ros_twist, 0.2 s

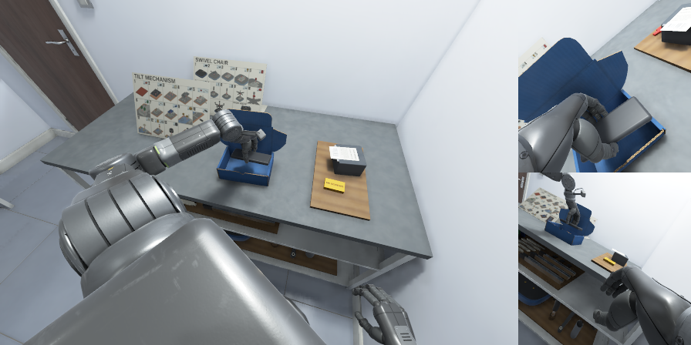R 272 -82 823, 18 46 -87, 69 58 44, 36, tips 15 21 124, 21 73 125, 4 73 126, -12 73 122, -27 75 109. L 410 480 881, -2 -9 -100, -91 -42 6, 50, tips 15 -12 124, 21 -77 126, 4 -77 125, -13 -77 122, -27 -72 109. Base. Head 45 50. Camera 48 57 1433, 45 46 -77, 71 -70 -1

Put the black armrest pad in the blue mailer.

right_twist: {linear: {x: -0.002, y: 0.001, z: 0.001}, angular: {x: 0.00, y: 0.00, z: 0.00}}
right_gripper: {position: 0.037}
right_thumb: {thumb_x: 0.000, thumb_y: 0.000, thumb_z: 0.000}
right_index: {index_x: 0.000, index_y: 0.000, index_z: 0.000}
right_middle: {middle_x: 0.000, middle_y: 0.000, middle_z: 0.000}
right_ring: {ring_x: 0.000, ring_y: 0.000, ring_z: 0.000}
right_little: {little_x: 0.000, little_y: 0.000, little_z: 0.000}
left_twist: {linear: {x: -0.020, y: 0.114, z: -0.045}, angular: {x: 0.30, y: -0.10, z: -0.04}}
left_gripper: {position: 0.035}
left_thumb: {thumb_x: 0.000, thumb_y: 0.000, thumb_z: 0.000}
left_index: {index_x: 0.000, index_y: 0.000, index_z: 0.000}
left_middle: {middle_x: 0.000, middle_y: 0.000, middle_z: 0.000}
left_ring: {ring_x: 0.000, ring_y: 0.000, ring_z: 0.000}
left_little: {little_x: 0.000, little_y: 0.000, little_z: 0.000}
cmd_vel: {linear: {x: 0.000, y: 0.000}, angular: {z: 0.00}}
head: {pan: 0.00, tilt: 0.00}
